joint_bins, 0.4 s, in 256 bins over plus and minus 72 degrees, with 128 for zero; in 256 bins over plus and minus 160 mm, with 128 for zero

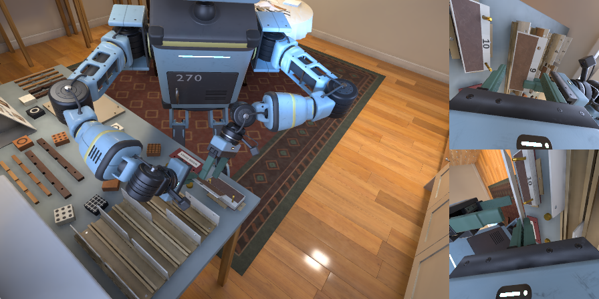R joints 109 25 -98 71 -40 81 -8, 485 -54 118, -54 55 -64, 44 -46 -77, 2. L joints 109 32 -94 119 51 -58 -38, 488 0 133, 45 -47 -76, 53 -55 65, 73. Torso joints 423. Base. Camera 993 -70 767, -69 14 -71, 12 99 8

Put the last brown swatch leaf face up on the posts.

128 128 128 128 128 128 128 1 125 124 127 122 124 129 129 169 128 128 128 128
